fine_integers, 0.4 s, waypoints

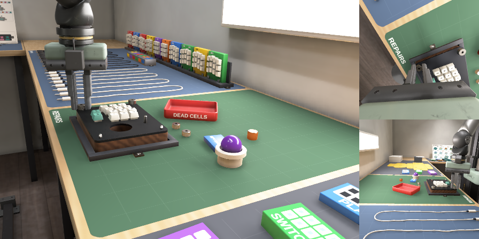R 332 -339 42, 0 0 -100, -29 -96 0, 16. Base. Camera -315 -247 235, 84 -42 -34, -43 -90 3
33228,-33921,4239,31043,-4596,-58,1559,0,0,0

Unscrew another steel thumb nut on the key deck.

33283,-34004,4241,29695,10101,-39,0,-12,1,1
